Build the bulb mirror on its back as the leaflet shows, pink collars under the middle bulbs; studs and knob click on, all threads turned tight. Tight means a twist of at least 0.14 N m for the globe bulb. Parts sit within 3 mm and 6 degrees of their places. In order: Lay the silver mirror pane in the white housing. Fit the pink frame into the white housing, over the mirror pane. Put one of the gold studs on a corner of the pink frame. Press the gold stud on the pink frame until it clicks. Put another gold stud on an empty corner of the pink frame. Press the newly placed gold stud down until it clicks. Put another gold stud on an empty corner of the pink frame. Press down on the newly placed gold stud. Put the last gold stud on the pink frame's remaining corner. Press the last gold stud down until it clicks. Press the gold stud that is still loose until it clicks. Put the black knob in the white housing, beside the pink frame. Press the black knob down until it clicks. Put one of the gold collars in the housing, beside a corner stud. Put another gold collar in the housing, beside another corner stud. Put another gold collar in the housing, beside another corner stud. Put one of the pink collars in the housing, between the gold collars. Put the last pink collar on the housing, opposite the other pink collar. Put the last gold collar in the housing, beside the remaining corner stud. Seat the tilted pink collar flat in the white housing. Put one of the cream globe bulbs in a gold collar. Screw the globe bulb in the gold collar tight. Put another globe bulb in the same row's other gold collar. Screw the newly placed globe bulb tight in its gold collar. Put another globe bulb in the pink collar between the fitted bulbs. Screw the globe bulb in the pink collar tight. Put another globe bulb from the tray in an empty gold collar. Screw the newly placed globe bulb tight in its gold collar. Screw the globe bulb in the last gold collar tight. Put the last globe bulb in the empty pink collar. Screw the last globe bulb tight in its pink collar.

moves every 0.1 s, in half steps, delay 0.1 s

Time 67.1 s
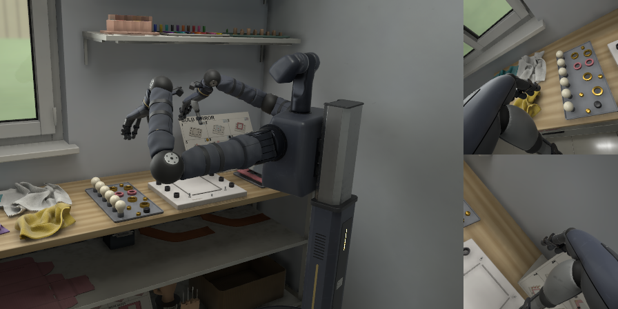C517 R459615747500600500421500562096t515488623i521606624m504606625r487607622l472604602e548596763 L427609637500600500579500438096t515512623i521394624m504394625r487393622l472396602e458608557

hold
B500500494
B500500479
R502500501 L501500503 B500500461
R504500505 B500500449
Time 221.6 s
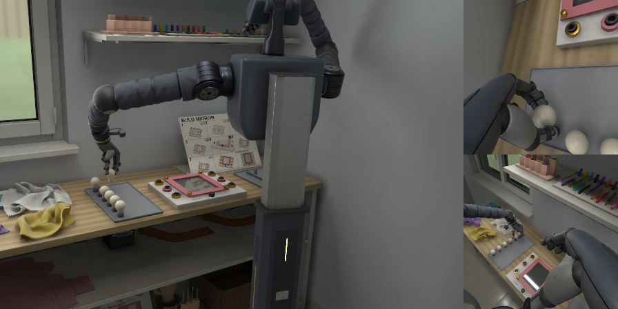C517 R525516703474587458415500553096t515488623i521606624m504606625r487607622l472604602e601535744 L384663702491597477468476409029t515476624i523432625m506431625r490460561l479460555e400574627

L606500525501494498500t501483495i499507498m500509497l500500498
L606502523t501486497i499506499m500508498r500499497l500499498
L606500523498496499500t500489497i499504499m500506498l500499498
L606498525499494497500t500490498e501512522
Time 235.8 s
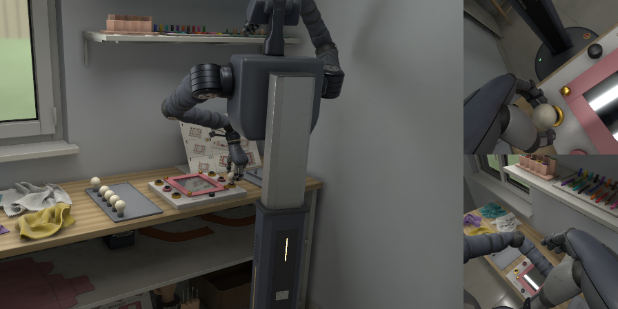C517 R525516703474587458415500553096t515488623i521606624m504606625r487607622l472604602e601535744 L508671729485597519441476577041t515482624i524426625m506425626r490457556l478458551e444593697

L501500503501388498500r500501503l501502505
L501500503501388498500r500502503l500501504
L501500503500392500500r500502504l501501504
L501500503500394500500e481538455
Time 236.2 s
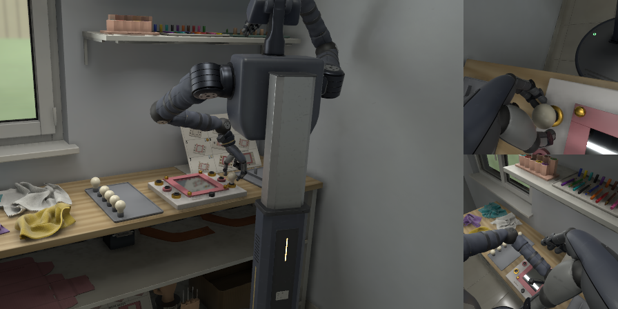C517 R525516703474587458415500553096t515488623i521606624m504606625r487607622l472604602e601535744 L508671729476597502403476507042t515482624i524425625m506425626r490460562l479461557e435596689

L501500503500394500500r500500502
L498500503500392500500r500499501
L498500503500392500500t500495500i500505500m500505500r500499501
L496500502500390500500r500499501
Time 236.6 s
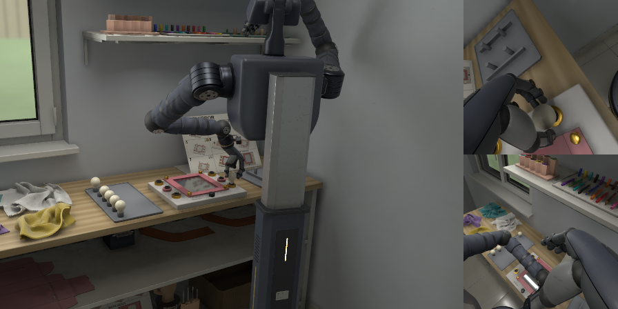C517 R525516703474587458415500553096t515488623i521606624m504606625r487607622l472604602e601535744 L508671729482597484428476435042t515482624i524425625m506425626r490461565l479461559e432604680

L497500501502408501500t500495500i500505500m500505500
L498500499501444503500i500501500m500501499
L501502498499500502500t502486497i499505499m500506498r500500498l500499499
L503502499499562502500t503474492i498511497m500512495r500500497l500500497
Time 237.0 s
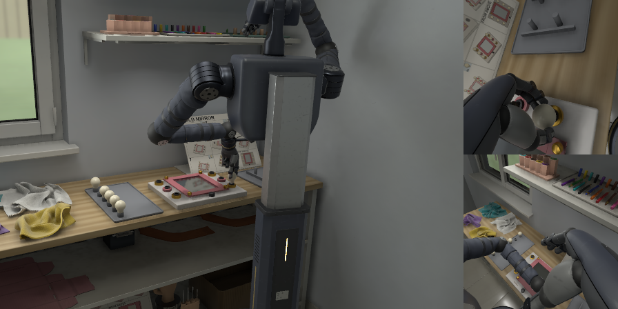C517 R525516703474587458415500553096t515488623i521606624m504606625r487607622l472604602e601535744 L508671729495597477479477405034t514478625i524429625m506429626r490460566l479461559e436613674

L504500498499598502500t504469489i498514496m500515494
L504500498500610500500t502472490m500514495r500500497l501500497
L504500498498612499500t502472491i498515496m500515495r500500497
L504500498498608499500t502474492i499513497m500514496l501499498
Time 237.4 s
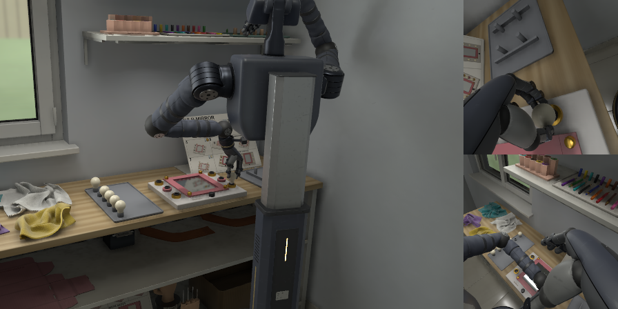C517 R524516703474587458415500553096t515488623i521606624m504606625r487607622l472604602e601535744 L507671729482597483430475433030t515475624i524430625m506430625r490460563l479461556e432605679

L502500497501608498500t501478494i499511498m500511497r500500497l500500498
L503500495501610498500t500482495i499508498m500509497l500500498
L501502494500612500500t499486497i499506499m500507498r500499497l500500498
L500502496498612499500t499490498i499504499m500505499l500499498
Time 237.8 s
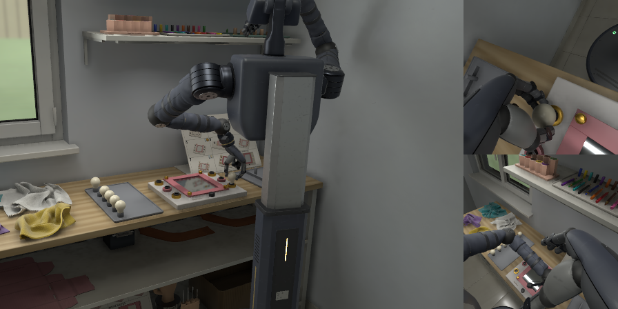C517 R525516703474587458415500553096t515488623i521606624m504606625r487607622l472604602e601535744 L508671729475597502403475506030t515476624i524431625m506431625r490460559l479461554e435598688

L498500496498612499500t499491498i499503499m500504499e543482541
L498500496500612500500t499491498r499499499l500499499
L498502496500612500500t499490498r499499499l500499499
L497500498500612500500t500487497i499505499m500506498
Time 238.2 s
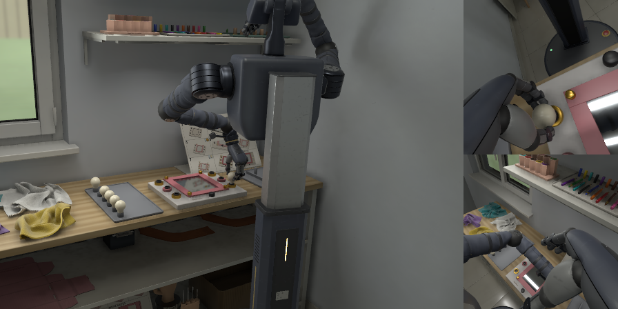C517 R525516703474587458415500553096t515488623i521606624m504606625r487607622l472604602e601535744 L508671729485597520441475577031t515477624i524431625m506431625r490459557l479460552e444594696

L497500498499612502500t500482495i499508498m500508497r500499499e542478531
L497502498499612502500t500481495m500509497l500499500
L497500501499596502500t500490498i500504499m500505499
L498500499499562502500t500499500i499500500m500501500r500501500l500501500
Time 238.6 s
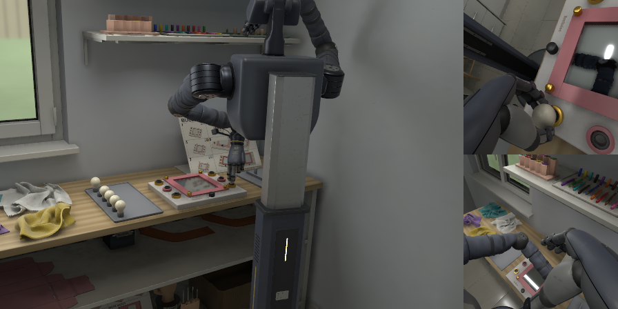C517 R525516703474587458415500553096t515488623i521606624m504606625r487607622l472604602e601535744 L508671729505597524518476595030t515476624i524431625m506431625r490458556l478459551e452590702

L501500498500508500500t500502500i500499500m500499500l500501500
L501500498502446501500t499503500i500497500m500497500e488506493
L503502499502404501500t499504500i500496500m500496500
L504502500500390500500m500496500
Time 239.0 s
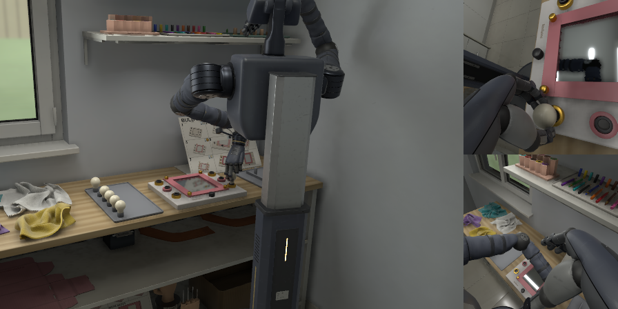C517 R525516703474587458415500553096t515488623i521606624m504606625r487607622l472604602e601535744 L508671729507597524525476594035t515479624i524429625m506429626r490459556l478459551e453589703

L504500500500388500500m500497500r500501502l501501502
L502500501500388500500r500501506l501501505e456516468
L502500501500388500500i500499500r500500505l501501504
L503498502501390498500r500500503
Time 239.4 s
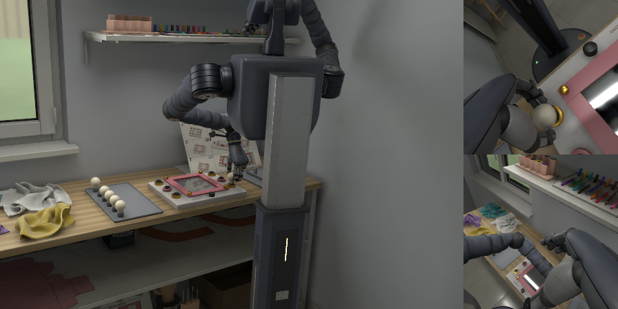C517 R525516703474587458415500553096t515488623i521606624m504606625r487607622l472604602e601535744 L508672729486597520446475581041t515482624i524426625m506425626r490460559l478460553e445594697

L502500504501390498500r500500502l500500502e455510463
L500500504500388500500r500500502
L501500503500390500500r500500502l500500502
L501500503500392500500r500500502l500500502
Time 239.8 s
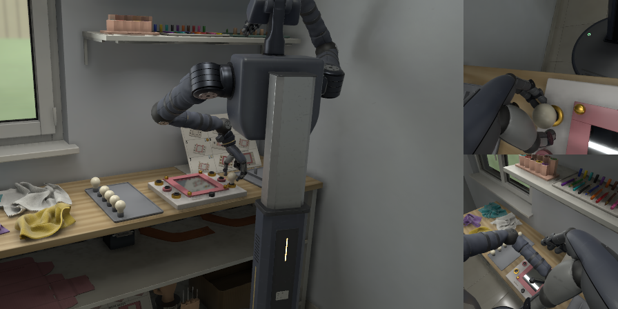C517 R525516703474587458415500553096t515488623i521606624m504606625r487607622l472604602e601535744 L508671729476597503404475513042t515482624i524425625m506425626r490460563l478460557e436597689

L499500502500394500500r500500502
L499500502500394500500r500500502
L498500503500392500500t500495500i500504500m500506500l501501501
L498500503500390500500
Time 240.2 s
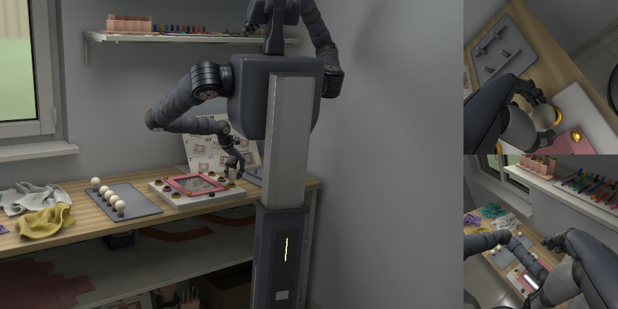C517 R525516703474587458415500553096t515488623i521606624m504606625r487607622l472604602e601535744 L508671729481597485424475440042t515482624i524425625m506425626r490460565l478460558e432602681

L496500502502400501500t500495500i500504500
L497500501502432501500t500499500i500500501
L500500500500466500500t502485497i499506499m500507497r500500498l500499499
L500500500499488502500t503475493i499511497m500512495r500500497l500500497
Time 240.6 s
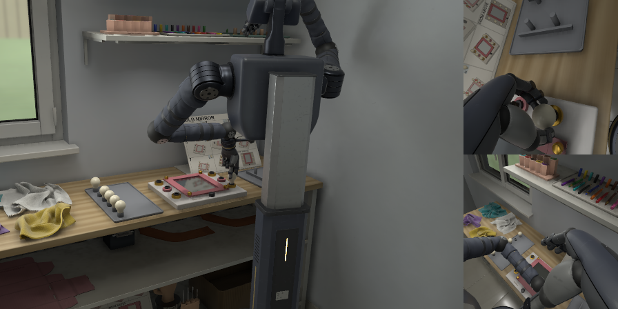C517 R525516703474587458415500553096t515488623i521606624m504606625r487607622l472604602e601535744 L508671729495597477480476405034t514479625i524429625m506430626r490460566l479461559e436612674

Lt502478494i499509498l501500497
Li499509498m500512496r500500497l501499497
L502500501500500500500t502481495i499508498m500511497r500500497l501499498
L502500501500514500500t502483496i499507498m500510497r500500497l500500498
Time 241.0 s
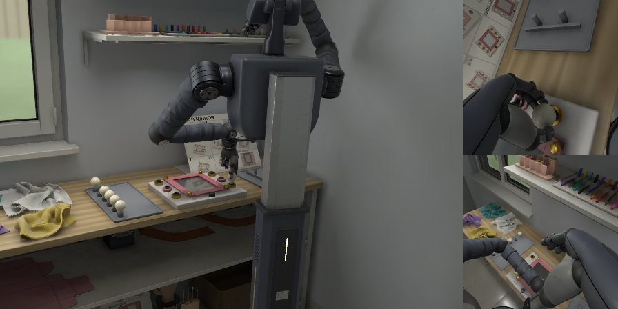C517 R525516703474587458415500553096t515488623i521606624m504606625r487607622l472604602e601535744 L507671729496597476485476404030t515476624i524431625m506431625r490460563l479461556e437613674

L503500499500556500500r500500497l500500498e478472517
L506500499500594500500t501484496i499506499l500500498
L505500496500610500500t501486497i500505499m500508498r500499497l500499498
L505500496501610498500t501485496l500499498
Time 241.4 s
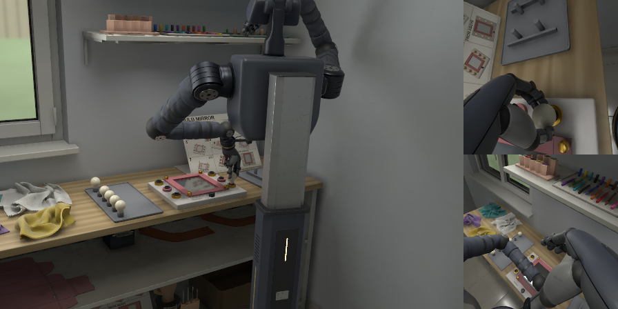C517 R525516703474587458415500553096t515488623i521606624m504606625r487607622l472604602e601535744 L508671729487597479450475417031t515477624i523431625m506431625r490460559l479460553e433607678

L503500495499608497500t501484496i499506499m499509497
L503500495498608499500t501483496r499499499l500499499
L503500495500608500500
L500500496500606500500t500484496r499499499
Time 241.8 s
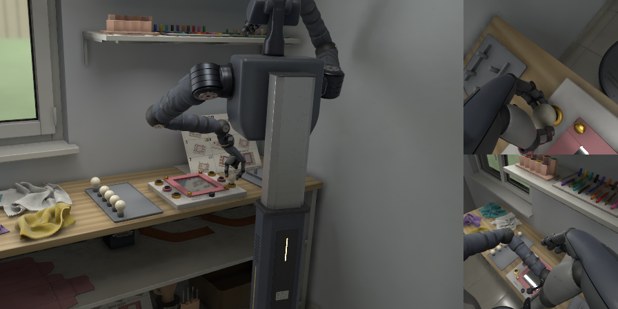C517 R525516703474587458415500553096t515488623i521606624m504606625r487607622l472604602e601535744 L508672729476597495405475480031t515477624i523431625m506431625r490459557l479459551e433598686

L499500494498608499500r500498499
L499500494498612499500t499487497i500505499m501507498
L499500494500612500500t499489498i500504499m501506498e545484537
L498500496500612500500t499490498i500503499
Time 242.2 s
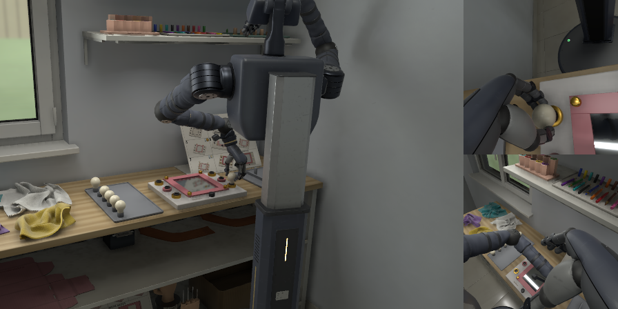C517 R525516703474587458415500553096t515488623i521606624m504606625r487607622l472604602e601535744 L508672729480597514421476556031t515477624i523430625m506431625r490457556l478458551e441595694

L497500498500612500500t499488497
L497500498500612500500e541482530
L496500500500612500500t500486497i500505499m500507498
L496500500500606500500t500488497i500504499m500506498
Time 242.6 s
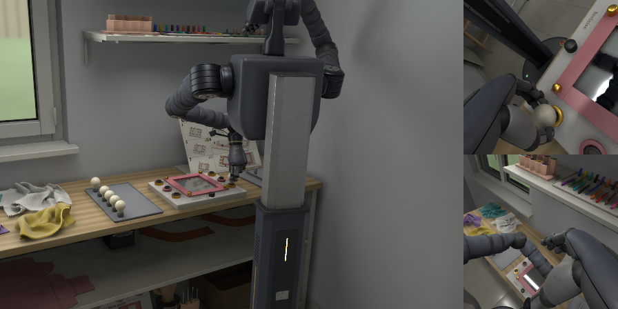C517 R525516703474587458415500553096t515488623i521606624m504606625r487607622l472604602e601535744 L508672729495597524480475595031t515477624i524430625m506431625r490457556l478458551e450591701

L497500501499574502500t500496500i500501500m500502500
L500500500499532502500t500501500i500499500m500499500
L501500498500468500500t500502500i500498500m500498500e495500497
L503500499500414500500t499503500i500497500m500497500
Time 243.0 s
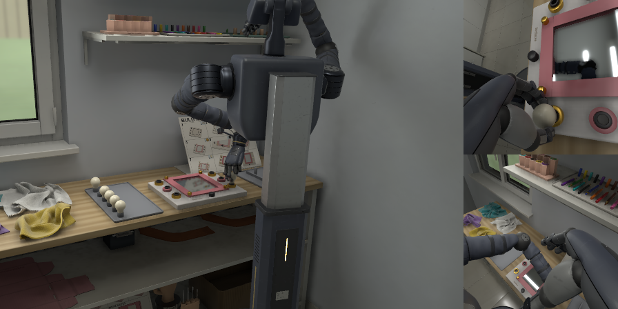C517 R525516703474587458415500553096t515488623i521606624m504606625r487607622l472604602e601535744 L508672729510597522542476588033t516478624i524430625m507430626r490457556l478458551e455589704

L503500502500392500500t500503500i499496500m500496500
L504502500500390500500i499498500m500496500
L503500499501390498500i500499500r500500503l501502503e457516471
L502500501501388498500i500499500r500503506l501502506
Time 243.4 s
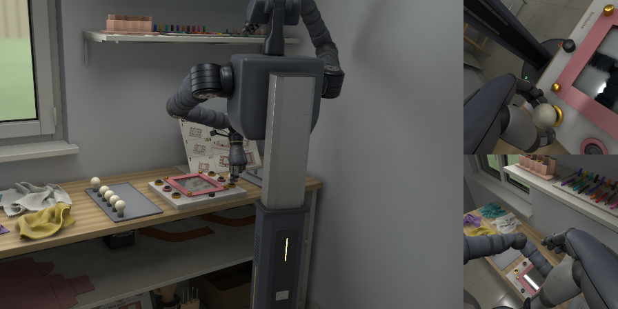C517 R525516703474587458415500553096t515488623i521606624m504606625r487607622l472604602e601535744 L508672729495597524483476595039t515481624i524426625m507427626r490457556l478458551e449593700

L502500504500388500500r500501504l500501504
L502500504500388500500r500502505l500501502e455510466
L501498503500390500500r500501505l500500502
L501500503500390500500r500502503
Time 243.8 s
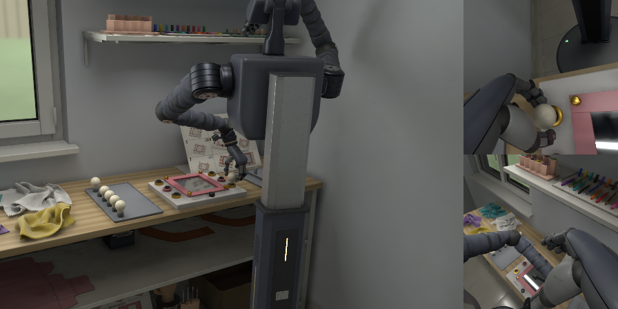C517 R525516703474587458415500553096t515488623i521606624m504606625r487607622l472604602e601535744 L508672729478597510412476541042t515482624i523425625m507425626r490459562l478460556e439595692

L501500503501390498500r500500502
L501500503501392498500l500500502e481542451
L499500502500394500500
L497500501499394502500t500497500i500502500m500503499
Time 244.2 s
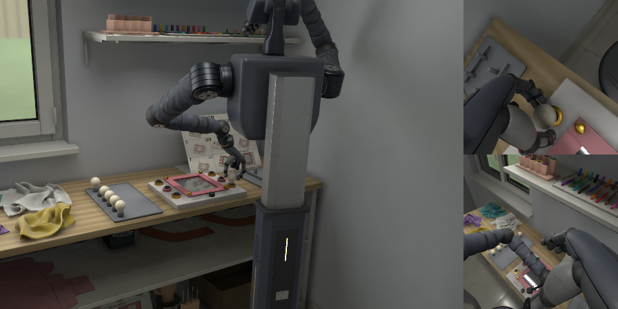C517 R525516703474587458415500553096t515488623i521606624m504606625r487607622l472604602e601535744 L508672729478597491410476463042t515482624i523425625m507425626r490460565l478461558e433600683

L498498503500392500500t500495500i500504500m500506499
L498500503502392501500t500495500m500505500
L497500501501418503500t500499500i500501500m499500500
L500500500499456502500t501490498i500503500m500504499r500500499
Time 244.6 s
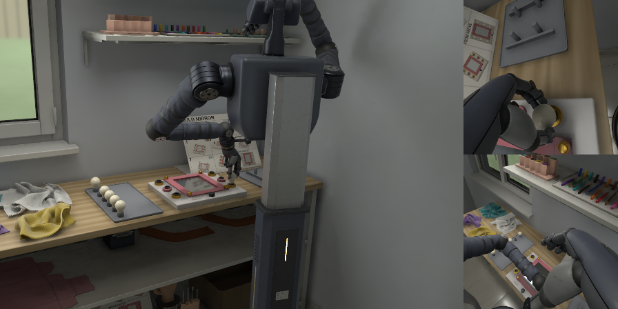C517 R525516703474587458415500553096t515488623i521606624m504606625r487607622l472604602e601535744 L508672729492597478465476409035t515479624i523428625m507429625r490460566l478461559e435611675

L503502499500518500500t502477494i499509498m499510496r500500497l501500498
L504502498500578500500t503471491i499513497m500514495
L504502498500606500500r500500497l501499497
L504502498500612500500t502472491i499513497m500514495r500500497
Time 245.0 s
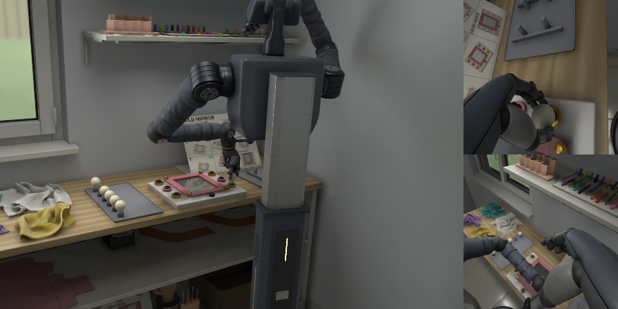C517 R525516703474587458415500553096t515488623i521606624m504606625r487607622l472604602e601535744 L508672729489597478457476413030t515475624i523431625m506430625r490460563l479461558e435610675

L504500498500610500500t502475492i498511497m500513496l501500498
L504502498500608500500t501478494i498509498m500511497r500500497l500500498
L502502497498608499500t501483496i499506499m500508498l500500498
L500502496498610499500t499487497i499504499m500506498r500499497l500500498
